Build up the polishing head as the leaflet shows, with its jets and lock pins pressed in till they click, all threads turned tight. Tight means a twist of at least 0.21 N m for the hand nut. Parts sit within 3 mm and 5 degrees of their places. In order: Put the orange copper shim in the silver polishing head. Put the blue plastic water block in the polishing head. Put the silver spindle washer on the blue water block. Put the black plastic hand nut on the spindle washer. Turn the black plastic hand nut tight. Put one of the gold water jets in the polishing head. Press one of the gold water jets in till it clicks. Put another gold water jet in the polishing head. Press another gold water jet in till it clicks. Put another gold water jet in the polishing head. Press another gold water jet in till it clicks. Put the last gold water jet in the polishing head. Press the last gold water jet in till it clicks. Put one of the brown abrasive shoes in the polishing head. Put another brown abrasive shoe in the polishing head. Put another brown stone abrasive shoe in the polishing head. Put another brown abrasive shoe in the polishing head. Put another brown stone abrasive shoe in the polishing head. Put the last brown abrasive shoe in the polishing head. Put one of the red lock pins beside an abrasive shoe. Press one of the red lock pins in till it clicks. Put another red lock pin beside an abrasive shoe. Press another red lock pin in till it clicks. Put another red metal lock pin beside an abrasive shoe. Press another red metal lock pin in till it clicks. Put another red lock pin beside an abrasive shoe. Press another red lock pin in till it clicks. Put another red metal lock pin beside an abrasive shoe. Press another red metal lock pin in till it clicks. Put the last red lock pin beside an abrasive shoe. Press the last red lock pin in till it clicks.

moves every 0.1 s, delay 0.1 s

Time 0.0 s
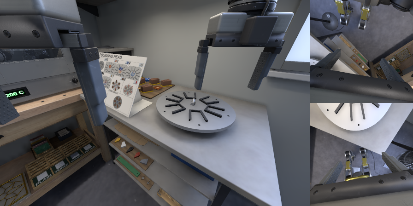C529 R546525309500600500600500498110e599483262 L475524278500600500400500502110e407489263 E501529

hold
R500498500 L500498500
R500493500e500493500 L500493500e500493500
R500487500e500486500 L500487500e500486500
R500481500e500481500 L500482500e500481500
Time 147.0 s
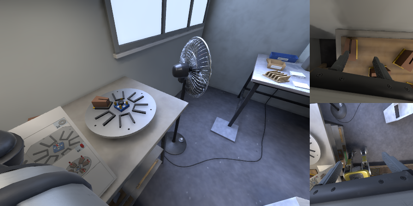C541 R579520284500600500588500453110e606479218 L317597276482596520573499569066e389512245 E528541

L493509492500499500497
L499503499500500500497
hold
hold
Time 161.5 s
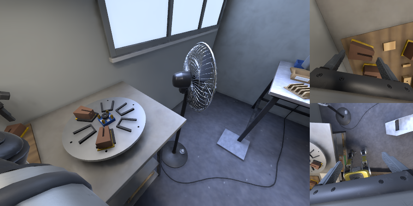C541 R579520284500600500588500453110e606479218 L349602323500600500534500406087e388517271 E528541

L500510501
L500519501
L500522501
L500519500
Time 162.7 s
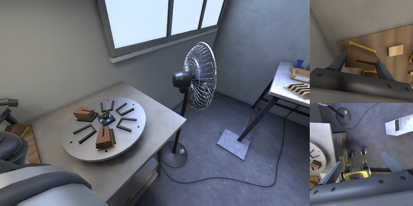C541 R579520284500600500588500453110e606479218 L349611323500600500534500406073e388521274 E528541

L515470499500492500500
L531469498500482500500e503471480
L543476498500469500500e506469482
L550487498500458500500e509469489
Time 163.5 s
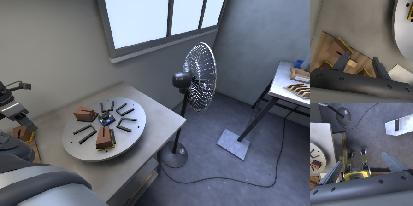C541 R579521284500600500588500453110e606479218 L385595320499600500597501474055e397495266 E528541

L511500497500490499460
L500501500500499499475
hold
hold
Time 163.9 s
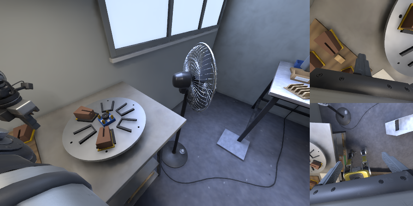C541 R579521284500600500588500453110e606479218 L388595320500600500598500482000e398493266 E528541

L500487500
L496477500500503500533
L479482502500516500500
L461495505500531500540
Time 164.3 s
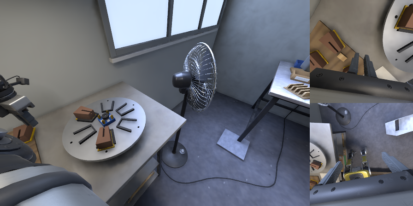C541 R579521284500600500588500453110e606479218 L384589320500600500596500472033e397493262 E528541

L451512507500542500540
L448523507500547500533
L458528505500536500500
L472529503500519501500
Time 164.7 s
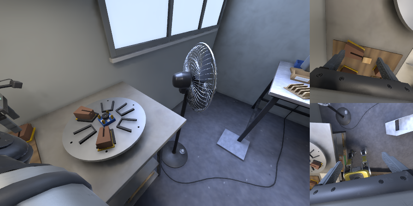C541 R579521284500600500588500453110e606479218 L366595322501600500567500426088e392504263 E528541

L485521501500508501500
L495509500
L499502500
hold
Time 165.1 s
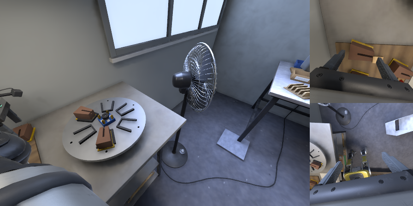C541 R579521284500600500588500453110e606479218 L360602323500600500558500419088e389511267 E528541

hold
L500510500
L500519500
L500522500
L500519500
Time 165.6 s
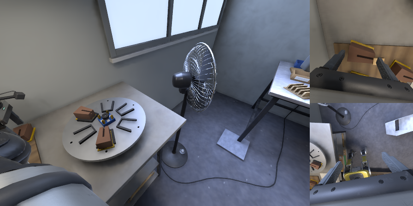C541 R579521284500600500588500453110e606479218 L360606323500600500558500419088e389513269 E528541

L500511500
L500504500500500500460
L499501500500500500460
L500500500500500500460
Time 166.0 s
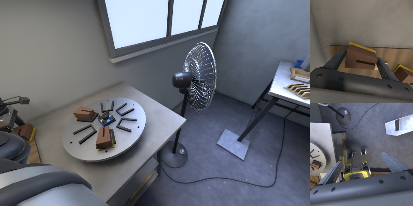C541 R579521284500600500588500453110e606479218 L360612323500600500558500419074e389516271 E528541

L500500500500500500490
L500498500500500500490
L500488500500500500490
L502477500500498501500
L517470496500491501500
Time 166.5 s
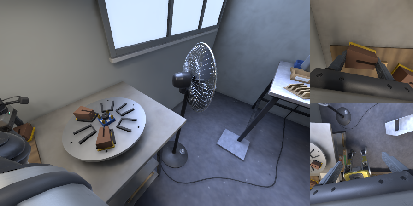C541 R579521284500600500588500453110e606479218 L360610323500600500558500419073e389515270 E528541

L534469493500481500500
L544476490500467500500e511468485
L549486489500456499500
L554491489500452499500
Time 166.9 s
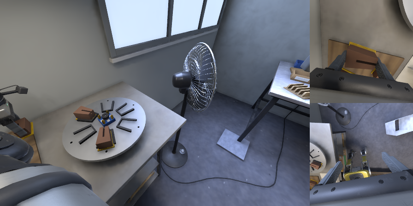C541 R579521284500600500588500453110e606479218 L375598320499600500584501446073e394499263 E528541

L558492488500451500500
L562492487500450500500
L563492487500450499500
L558494488500450499500
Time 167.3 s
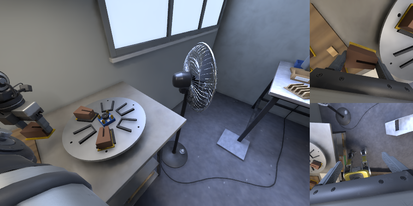C541 R579520284500600500588500453110e606479218 L397595315499600500600501508073e402487266 E528541

L549497490500451500500
L539503492500462500500
L528510494500480499500e517495523
L517511497e503503515
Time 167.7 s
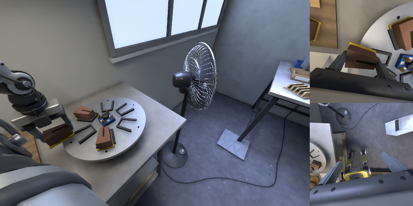C541 R579520284500600500588500453110e606479218 L419594310499600500573501568073e418475277 E528541

L507506499e497504505
Le496503499
L500499500
hold
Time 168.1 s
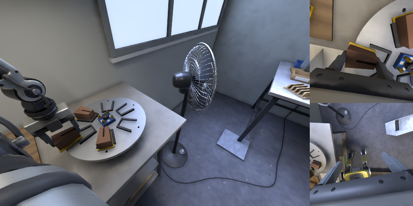C541 R579521284500600500588500453110e606479218 L424597310500600500569500572073e418477281 E528541

hold
L500506500
L502512501
L508509508
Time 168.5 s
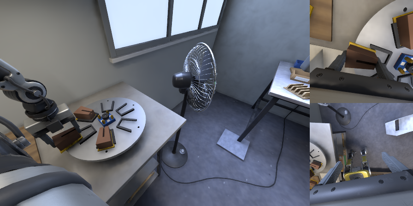C541 R579521284500600500588500453110e606479218 L424600310500600500569500572073e419478284 E528541

L513502514e503505511
L515500516e498507507
L514500514e496507506
L511500512e496506505
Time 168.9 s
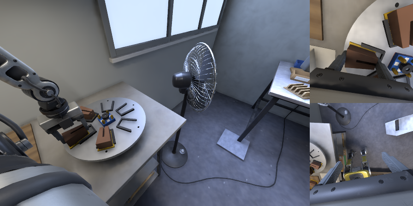C541 R579521284500600500588500453110e606479218 L429601315500600500569500572074e419479288 E528541

L509501509e496505503
Le497504501
hold
L501501501
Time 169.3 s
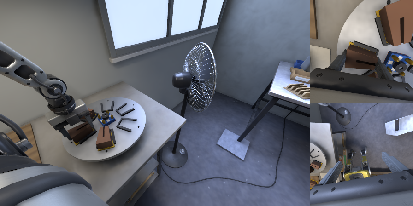C541 R579521284500600500588500453110e606479218 L432601318500600500569500572073e418481289 E528541

hold
L501501501500500500510
hold
hold
hold
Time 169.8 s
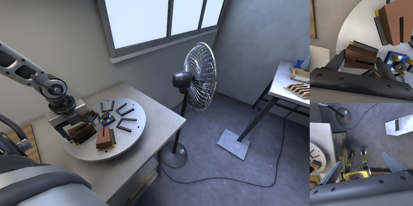C541 R579521284500600500588500453110e606479218 L432601318500600500569500572083e418481289 E528541

L499498500
L500489500e493497486
L497479499e487495473
L482472492e483493457
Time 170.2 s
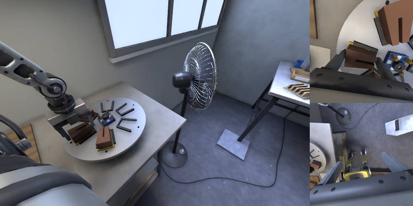C541 R579521284500600500588500453110e606479218 L432599318500600500569500572083e417481287 E528541

L466471484e476498442
L453482478500500500500e472509439
L445495474e479512449
L442503473e488510461
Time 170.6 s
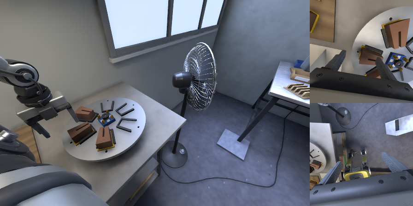C541 R579521284500600500588500453110e606479218 L419588313500600500569499572083e407481264 E528541

L441506473e492509468
L440506472
L439506472500500501503
L439506473
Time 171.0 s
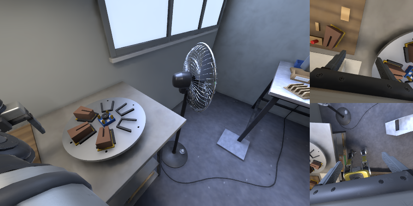C541 R579521284500600500588500453110e606479218 L391590299501600500569499572083e401488245 E528541

L440505473
L440505473
L440505473e488524487
L440506473e487527490
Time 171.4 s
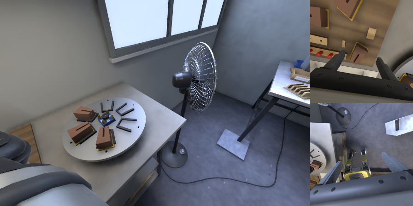C541 R579521284500600500588500453110e606479218 L368593288501600501569499572086e398494240 E528541

L440506473e487529495
L440507474e486531501
L443509475e485534506
L456515481
